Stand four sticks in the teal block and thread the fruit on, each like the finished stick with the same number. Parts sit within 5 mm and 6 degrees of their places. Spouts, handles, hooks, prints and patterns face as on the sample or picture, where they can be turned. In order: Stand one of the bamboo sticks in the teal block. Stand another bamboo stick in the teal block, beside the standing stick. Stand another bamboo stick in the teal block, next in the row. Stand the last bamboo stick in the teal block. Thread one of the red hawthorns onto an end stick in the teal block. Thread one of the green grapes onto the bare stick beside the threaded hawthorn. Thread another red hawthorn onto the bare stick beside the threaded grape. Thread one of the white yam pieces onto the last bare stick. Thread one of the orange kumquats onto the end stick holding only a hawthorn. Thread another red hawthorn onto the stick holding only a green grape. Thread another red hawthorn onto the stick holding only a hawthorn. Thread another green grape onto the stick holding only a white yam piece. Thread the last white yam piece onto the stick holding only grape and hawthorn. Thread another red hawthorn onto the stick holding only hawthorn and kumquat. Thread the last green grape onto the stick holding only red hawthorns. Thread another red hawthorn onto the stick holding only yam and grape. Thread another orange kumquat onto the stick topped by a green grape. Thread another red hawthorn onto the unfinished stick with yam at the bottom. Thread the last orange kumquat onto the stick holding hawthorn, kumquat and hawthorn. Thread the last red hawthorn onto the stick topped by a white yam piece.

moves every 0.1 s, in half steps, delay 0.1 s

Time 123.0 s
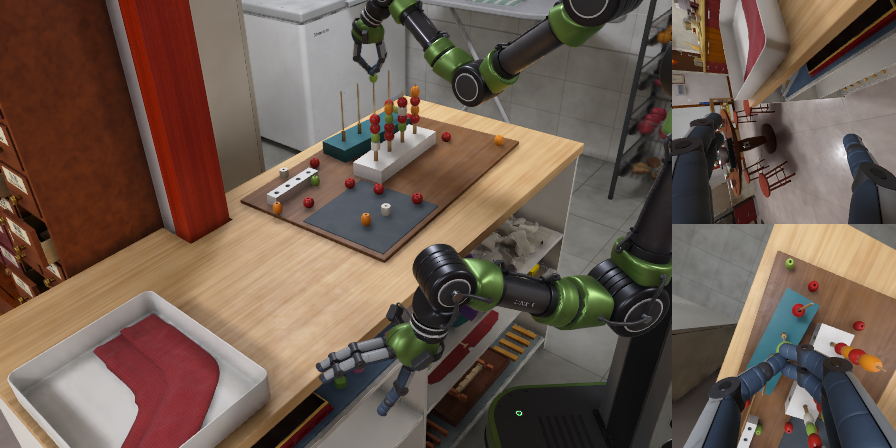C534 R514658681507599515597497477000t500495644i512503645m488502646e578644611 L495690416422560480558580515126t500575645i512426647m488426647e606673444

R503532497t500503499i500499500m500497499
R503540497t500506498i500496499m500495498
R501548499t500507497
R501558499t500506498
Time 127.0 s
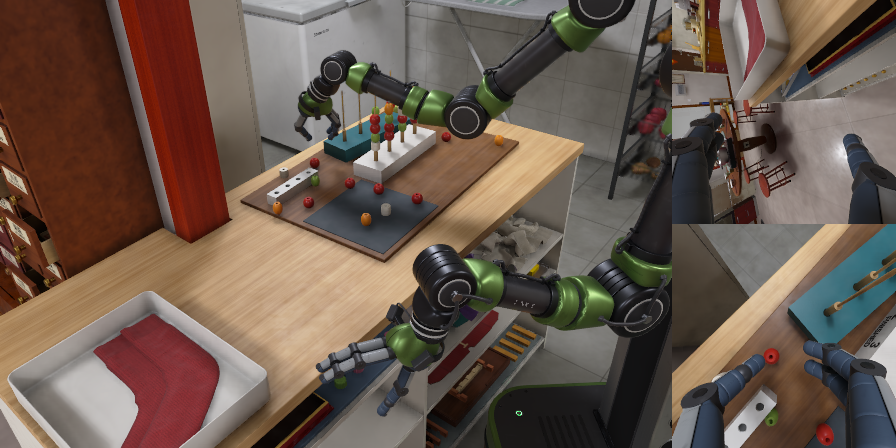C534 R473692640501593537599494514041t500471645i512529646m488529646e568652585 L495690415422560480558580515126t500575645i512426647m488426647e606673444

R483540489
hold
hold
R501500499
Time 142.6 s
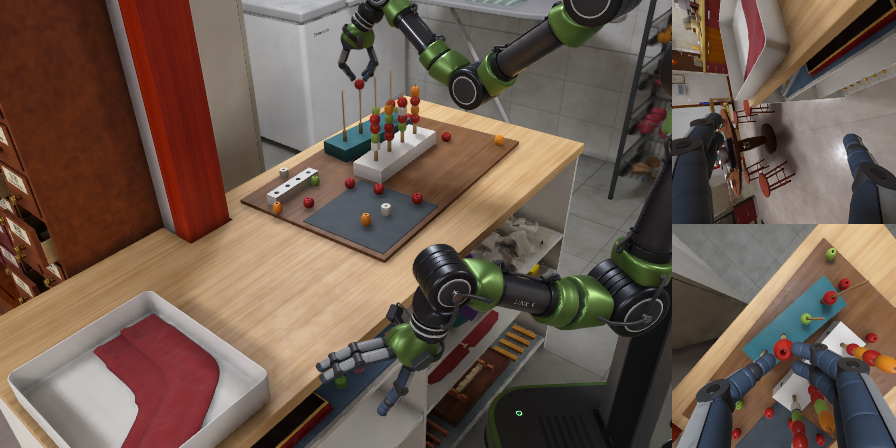C534 R505658670502598518599496512019t500481646i512518647m488517647e574644608 L495690416422560480558580515126t500575645i512426647m488426647e606673444

R499516499508498489500
R500514497506500491500
hold
R503504497501500499500
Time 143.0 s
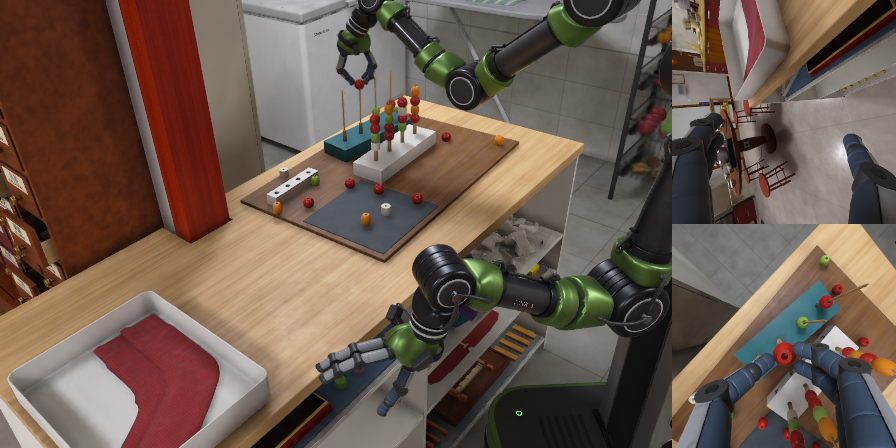C534 R504660670508597522599489512020t500481646i512518646m488518647e573644607 L495690416422560480558580515126t500575645i512426647m488426647e606673444

hold
hold
hold
Rt500506499i500496500m500495500
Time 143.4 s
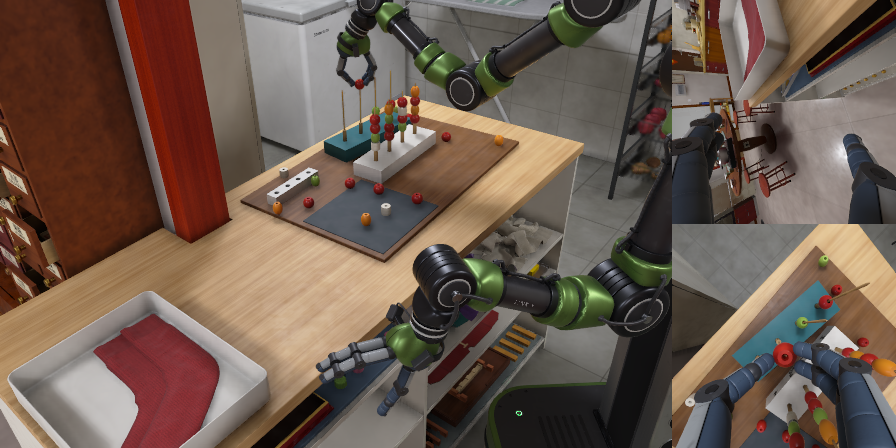C534 R505661670509597523599488512020t500481646i512518646m488518647e573645607 L495690416422560480558580515126t500575645i512426647m488426647e606673444

hold
Rt500501500i500501500m500495500
Rt500502499i500498499m500499499
Rt500506497i500496498m500497498
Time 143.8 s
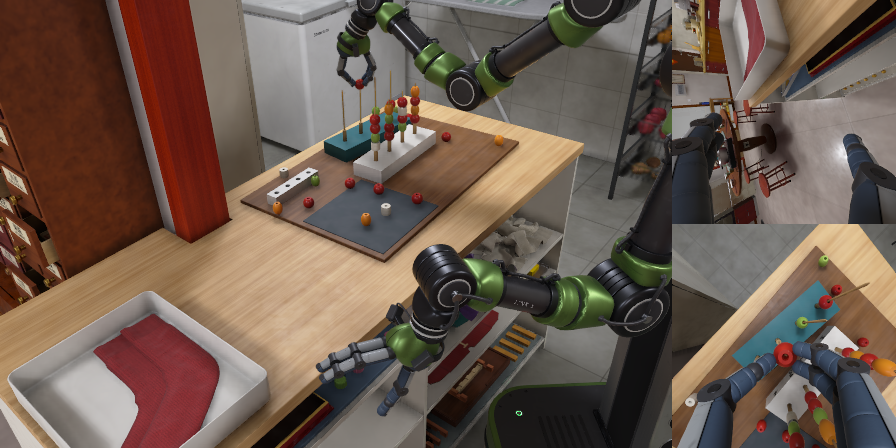C534 R505661670509597523599488512017t500482646i512518647m488515647e573645607 L495690416422560480558580515126t500575645i512426647m488426647e606673444

Rt500508497i500495498m500496498
R501498499501500501500t500506498i500495499
R503498497503500508500
R503498494504500516500
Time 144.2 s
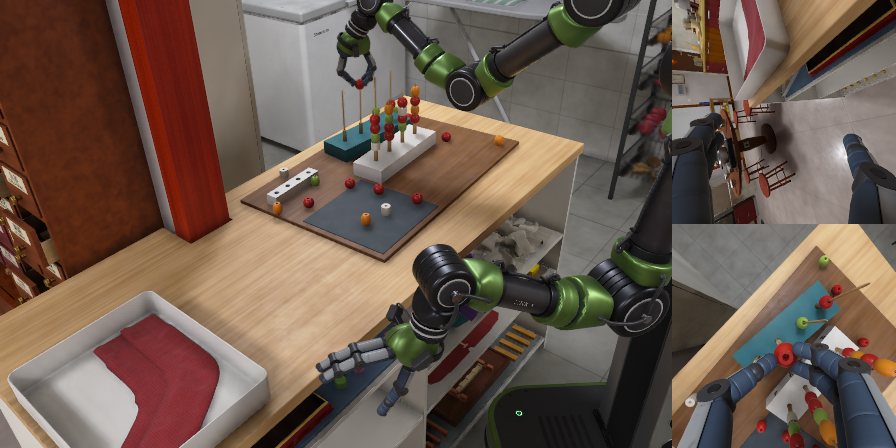C534 R504661670508597523599489512015t500484645i512517646m488515646e573645606 L495690416422560480558580515126t500575645i512426647m488426647e606673444

R506498491504500518500
R504498493504500518500
Rt500504499
R503498497501500507500
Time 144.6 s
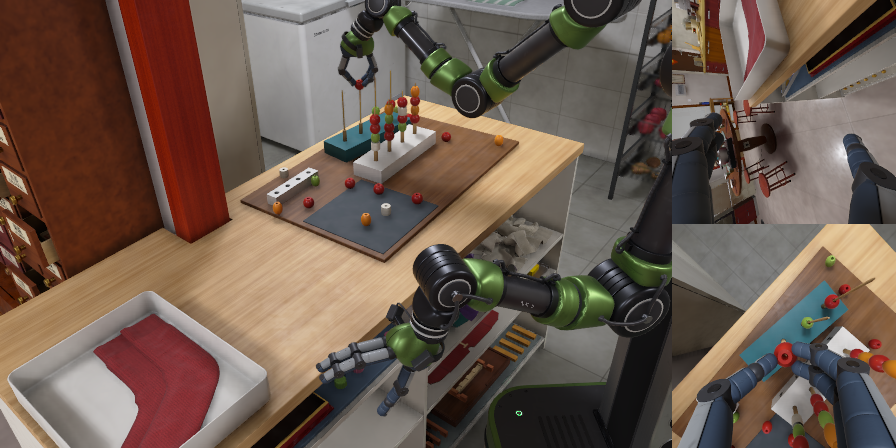C534 R505661670499597526599498512014t500484645i512517646m488515646e576648605 L495690415422560480558580515126t500575645i512426647m488426647e606673444

hold
hold
Rm500497499
R503504500500500503500
R504508499501500504500
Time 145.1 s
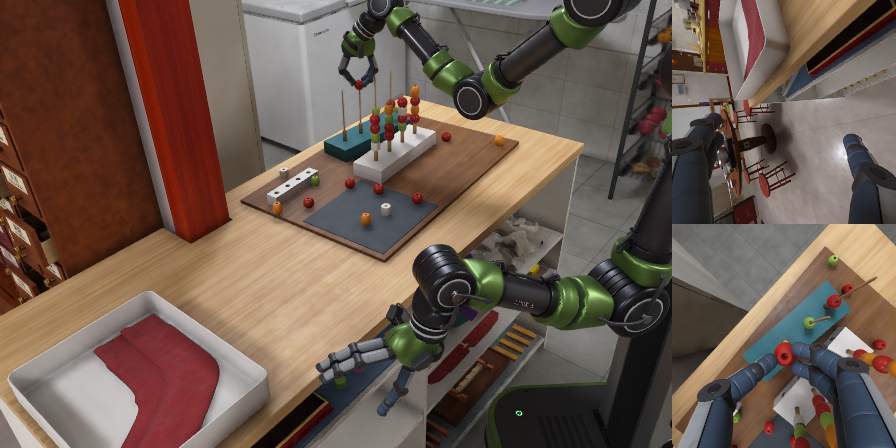C534 R505661669497597526599500512014t500484645i512516646m488515646e578650604 L495690416422560480558580515126t500575645i512426647m488426647e606673444

R504514499500500506500
R504520499500500506500
R503528500500500506500
R503534500500500506500
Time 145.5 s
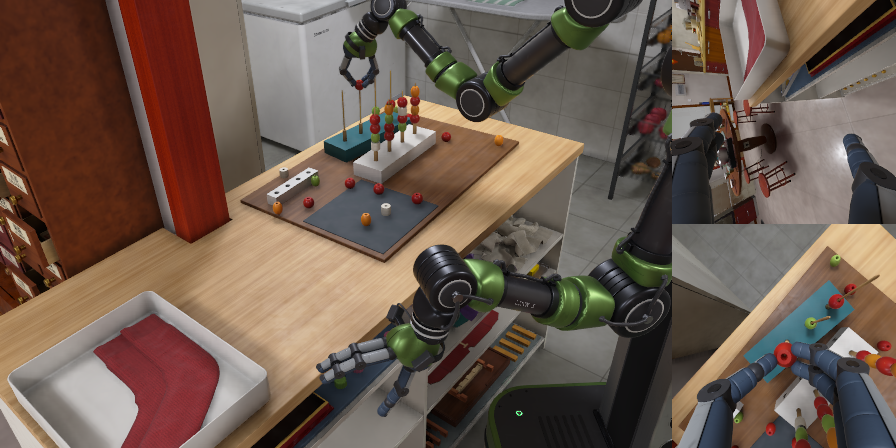C534 R505662669494596527599503512014t500484645i512516646m488515646e579651604 L495690415422560480558580515126t500575645i512426647m488426647e606673444

R501538499
R503536500
R503530500
R503524500497500500500
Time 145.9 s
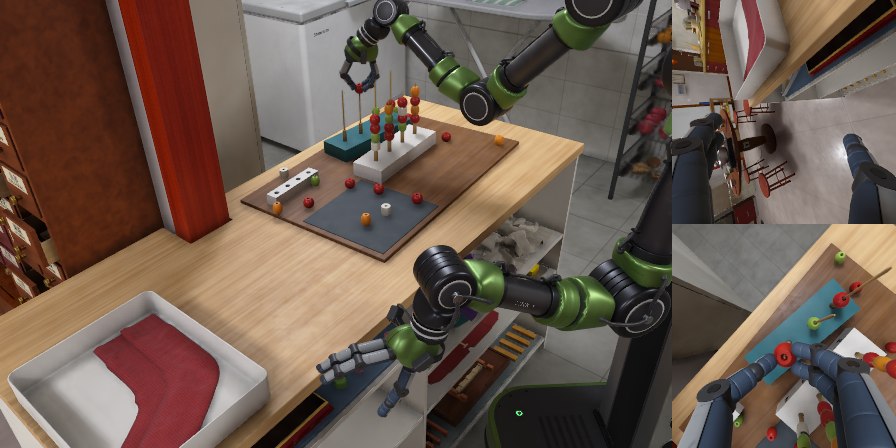C534 R505665669491596528599505512014t500484645i512516646m488514646e580653602 L495690415422560480558580515126t500575645i512426647m488426647e606673444

hold
hold
hold
R503522500
R503528500
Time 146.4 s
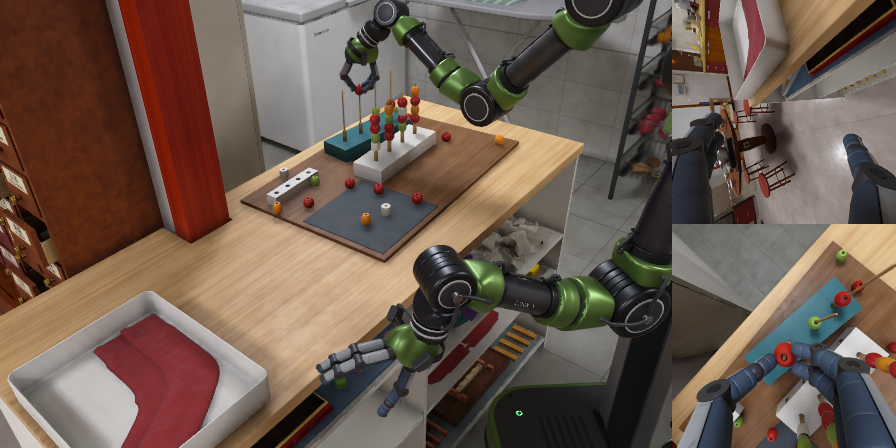C534 R505666669491596527599506512014t500484645i512516646m488514646e581653602 L495690415422560480558580515126t500575645i512426647m488426647e606673444

R503536500
R503544500
R503552500
R503560500
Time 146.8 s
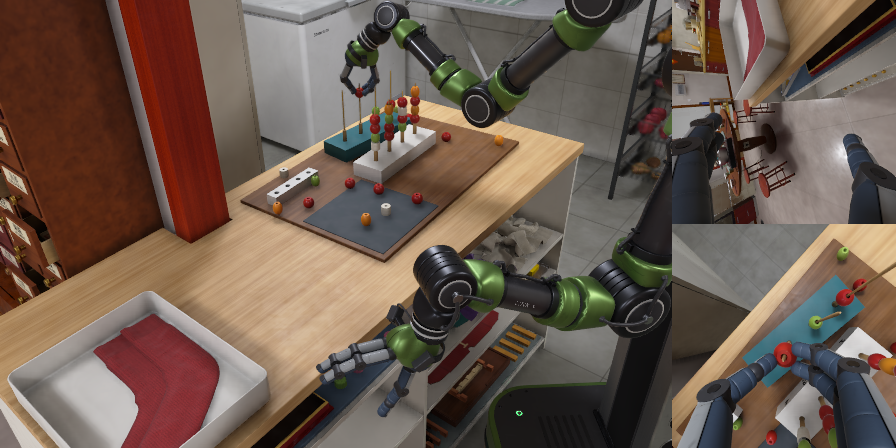C534 R505669669491596527599506512014t500484645i512516646m488514646e582654601 L495690415422560480558580515126t500575645i512426647m488426647e606673444

R503566500
R503570500
R503572500
R503572500
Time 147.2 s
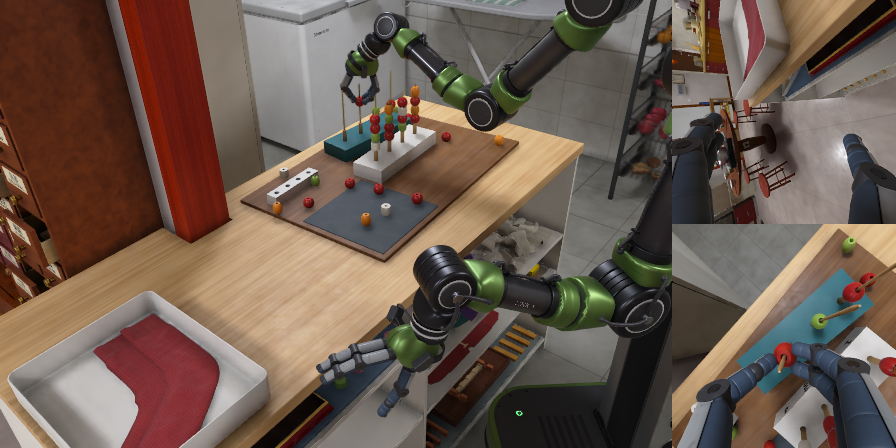C534 R505676669491596527599506512014t500484645i512516646m488514646e584656599 L495690415422560480558580515126t500575645i512426647m488426647e606673444

R504568499
R504562499
R504552499
R503542500
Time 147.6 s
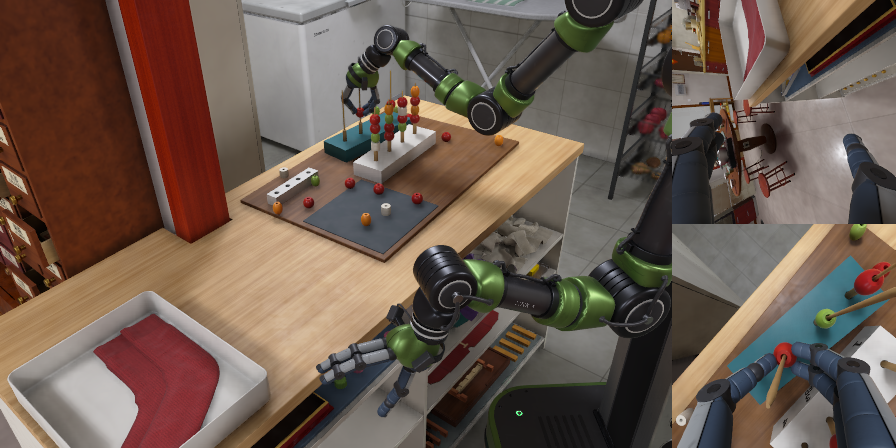C534 R505684669491596527599506512014t500484645i512516646m488514646e585658598 L495690415422560480558580515126t500575645i512426647m488426647e606673444

hold
hold
R504520499
hold
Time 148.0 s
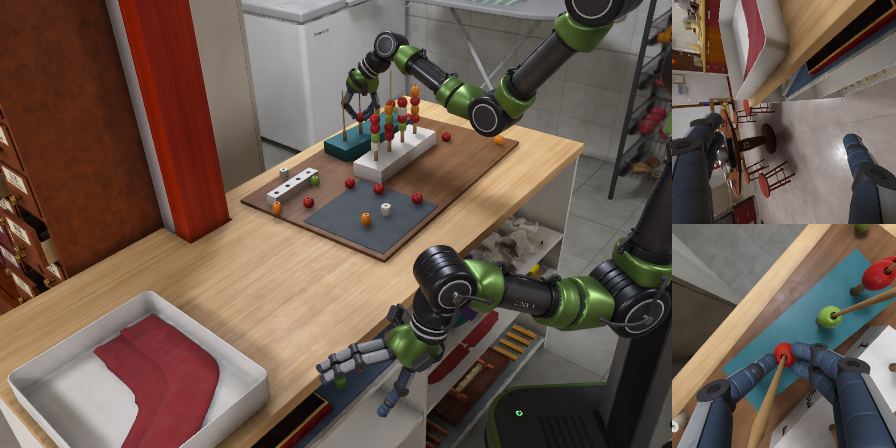C534 R505687669491596527599506512014t500484645i512516646m488514646e585658597 L495690415422560480558580515126t500575645i512426647m488426647e606673444

hold
hold
R504510501t500502500i500498500m500499500
R504506501t500499500i500499500m500499500
R504502501t500498500i500502500m500502500
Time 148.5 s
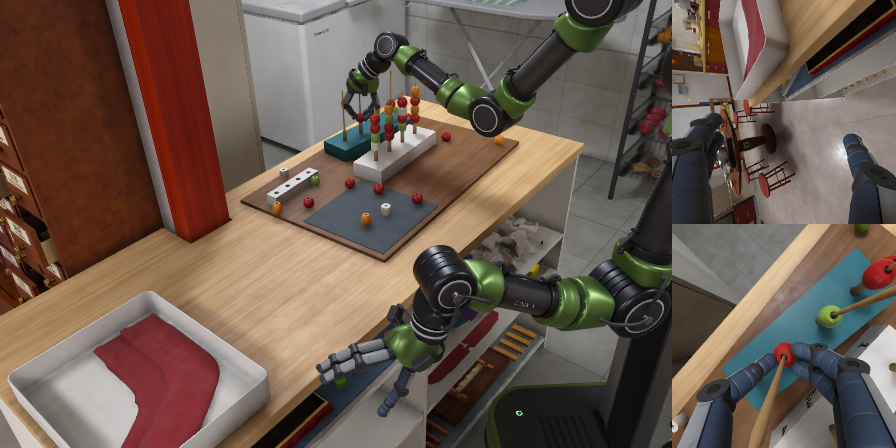C534 R505687669491596527599506512015t500483645i512517646m488514646e586658597 L495690415422560480558580515126t500575645i512426647m488426647e606673444

R504498499t500497500i500503500m500503500
R511484497t500497500i500504500m500505500
R523464491t500492500i500508500m500509500
R541436487501500499500t500490500i500510500m500511500
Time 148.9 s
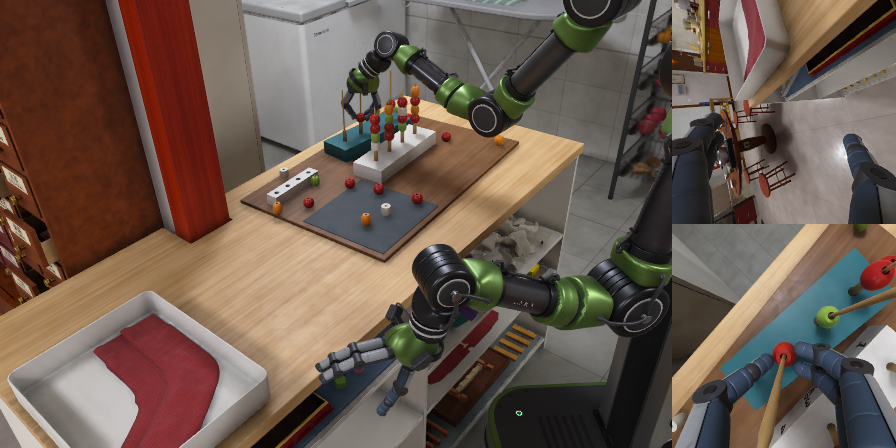C534 R506685669492596526599505512025t500478645i512521646m488519646e586658597 L495690416422560480558580515126t500575645i512426647m488426647e606673444

R555414481i500507500
R565396474503500497500
R566386464503500497500
R555388444504498496500m500501500
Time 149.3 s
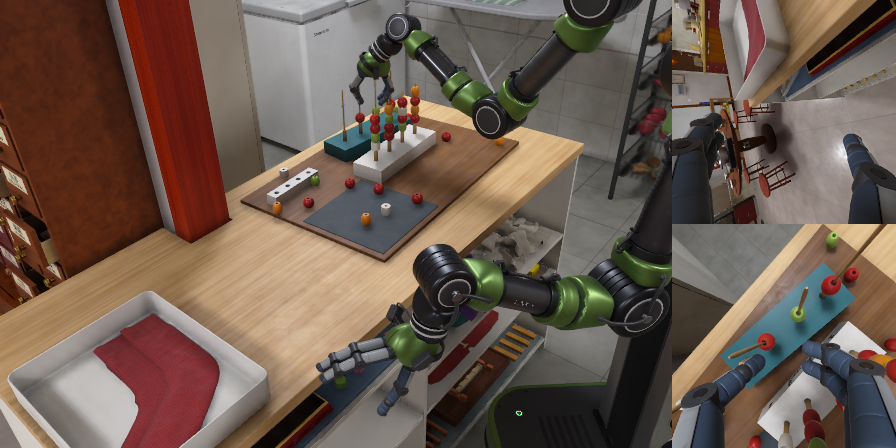C534 R516670665492596528599504512040t500471645i512528646m488528646e588660597 L495690416422560480558580515126t500575645i512426647m488426647e606673444

R537396422503498494500
R512416397503498494500
R490436378503498494500
R474462366503498494500
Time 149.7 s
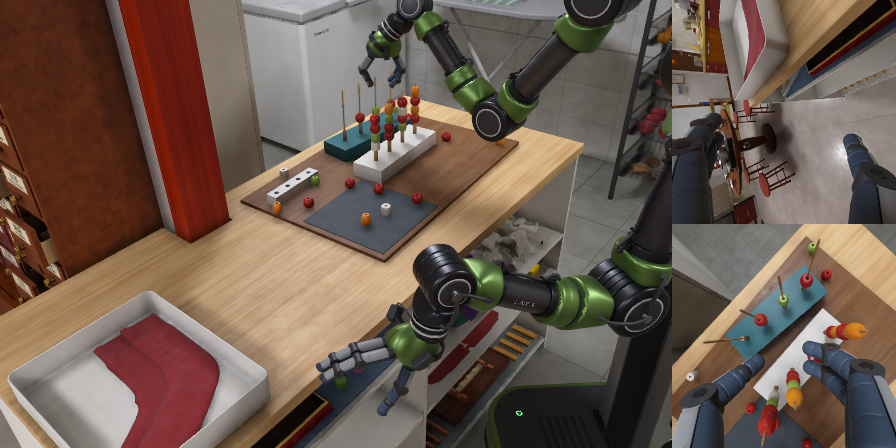C534 R519655651494595530599502513040t500470645i512528646m488528646e586660593 L495690416422560480558580515126t500575645i512426647m488426647e606673444

R470484362503498494500
R477516366504500496500
R489544371504500496500
R504570381504500496500
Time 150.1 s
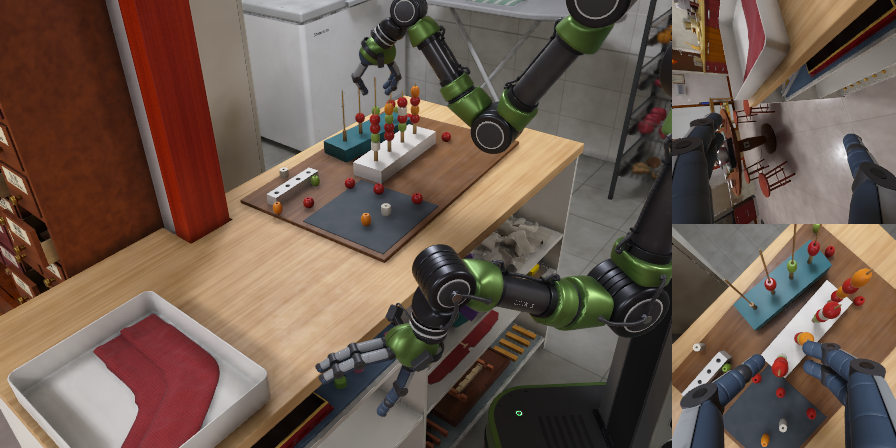C534 R515655631497595532599499514040t500470645i512528646m488528646e585663585 L495690415422560480558580515126t500575645i512426647m488426647e606673444

R511584388504498496500
R514590391504498496500
R511590391504498496500
R509588388503498494500
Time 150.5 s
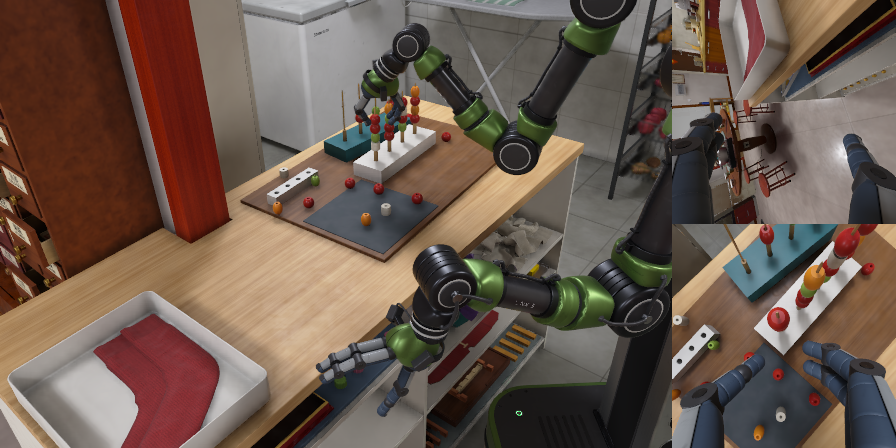C534 R516668612499594535599496514040t500470645i512528646m488528646e594669572 L495690415422560480558580515126t500575645i512426647m488426647e606673444

R506586385
R503584383503498497500
R503582383503498497500
R502578387503498497500
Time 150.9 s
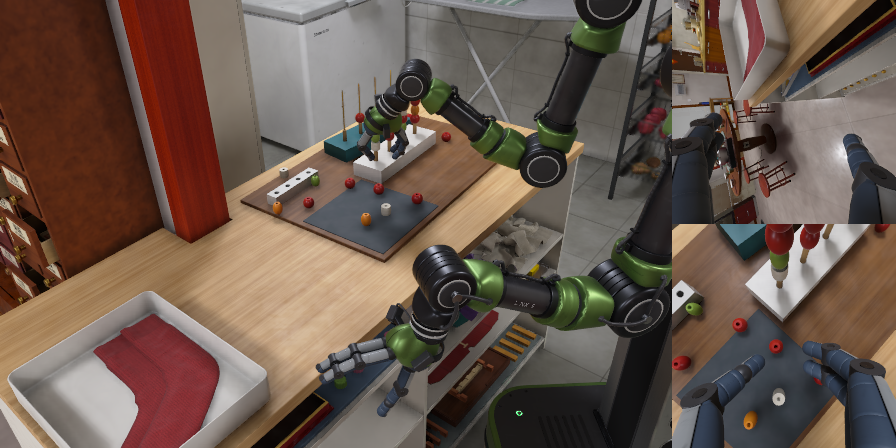C534 R517685591501593537599493515040t500470645i512528646m488528646e608674561 L495690415422560480558580515126t500575645i512426647m488426647e606673444

R502574395503498497500
R500562414
R502550435
R502528463500500500500
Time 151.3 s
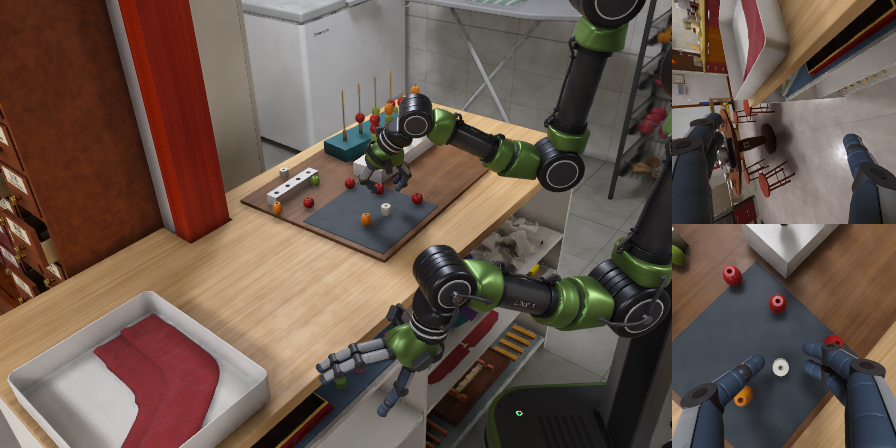C534 R517696575502592538598491516040t500470645i512528646m488528646e613674559 L495690415422560480558580515126t500575645i512426647m488426647e606673444

R503514483
hold
hold
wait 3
R501500501
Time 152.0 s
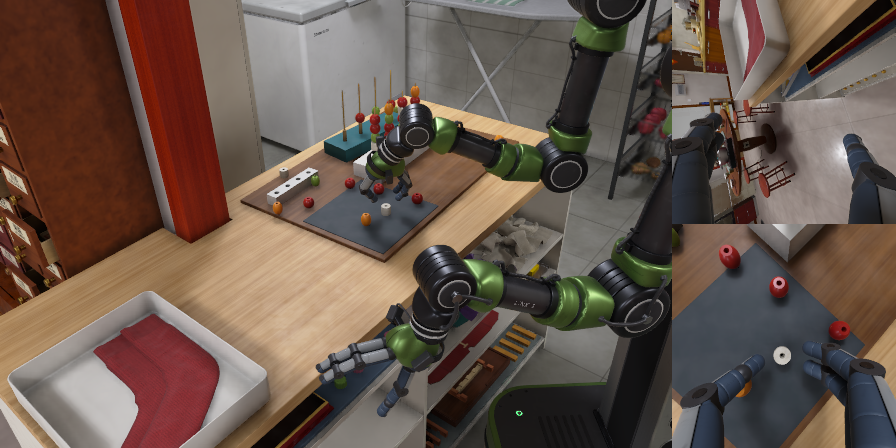C534 R517698573503592538598491516040t500470645i512528646m488528646e614674558 L495690415422560480558580515126t500575645i512426647m488426647e606673444

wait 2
R501512501t500505500i500496500m500496500
R501524501
R501538501
R500542500i500499500m500500501
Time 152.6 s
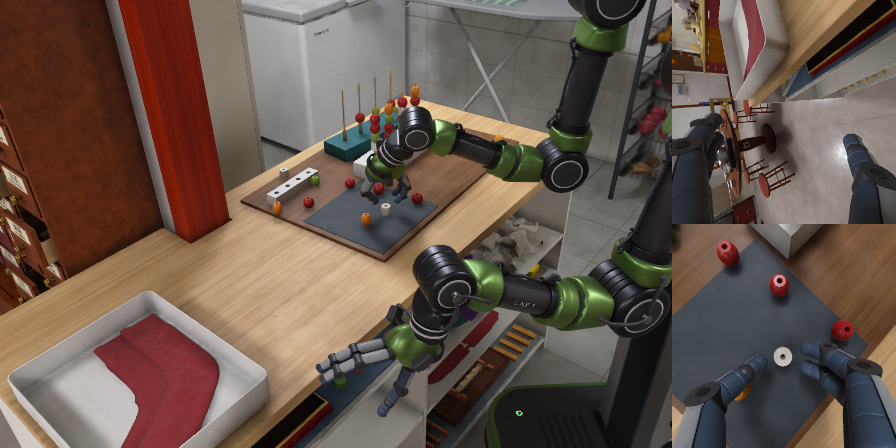C534 R517700573503592538598491516033t500474645i512525646m488525646e614675558 L495690415422560480558580515126t500575645i512426647m488426647e606673444

R500538500t500505499i500497500m500497500
R500528500t500501500i500500501m500500501
R501516501t500504499i500497500m500497499
Rt500498500i500499500m500499500
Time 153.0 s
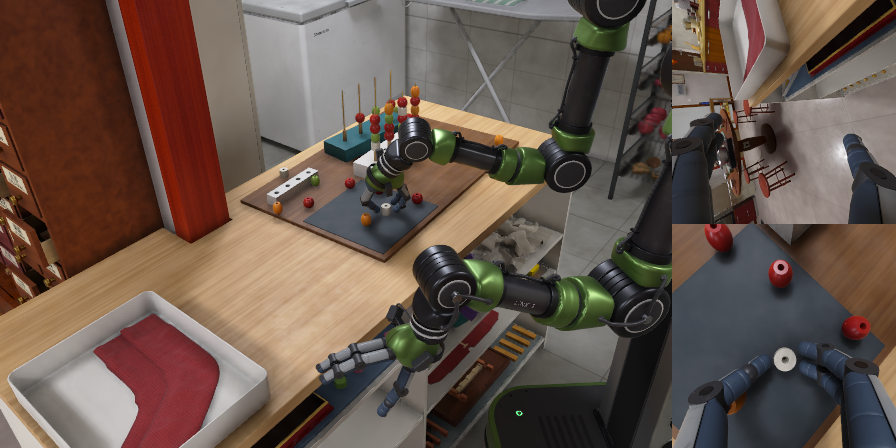C534 R516706573503592538598491516029t500478645i512524647m488524646e616675559 L495690415422560480558580515126t500575645i512426647m488426647e606673444

Rt500498501
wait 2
Rt500505500i500496500m500496500
hold
Rt500505500i500496500m500496500
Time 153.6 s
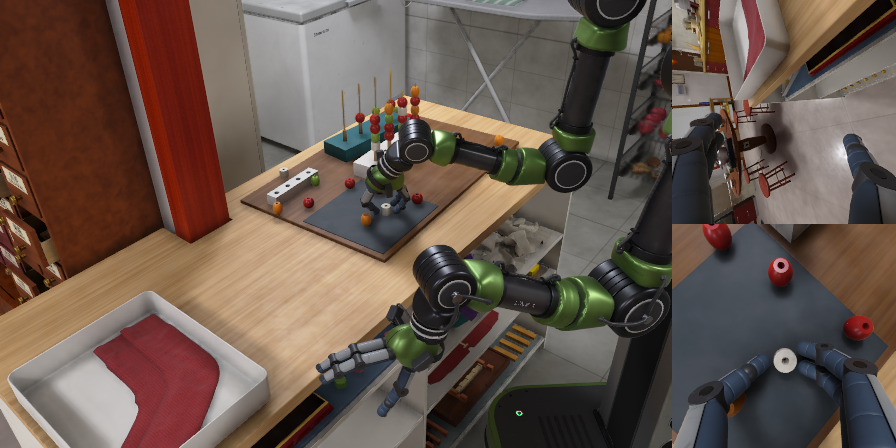C534 R516707573503592538598491516026t500478646i512521646m488521646e616675559 L495690415422560480558580515126t500575645i512426647m488426647e606673444

Rt500505500i500496500m500496500
Rt500505500i500496500m500496500
Rt500500499i500501500m500496500
Rt500507497i500494498m500495498
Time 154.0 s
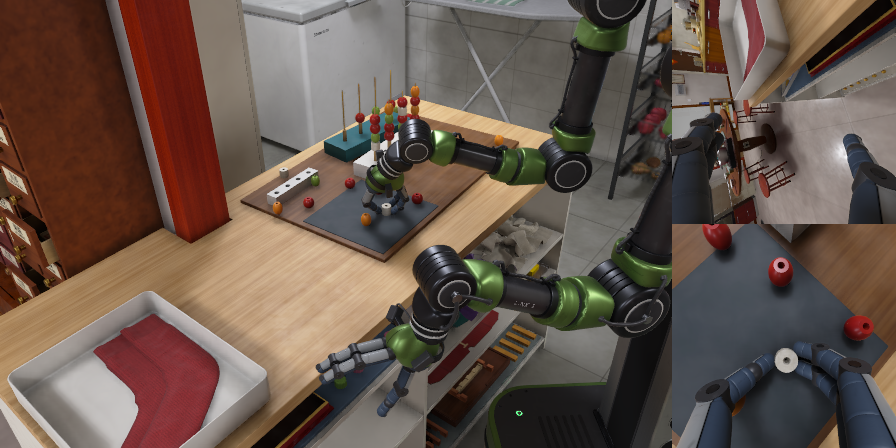C534 R516707573503592538598491516019t500482646i512518647m488518647e616675559 L495690415422560480558580515126t500575645i512426647m488426647e606673444

Rt500516493i500488496m500489496
Rt500522490i500483493m500484493
Ri500484494
R503492500m500484493
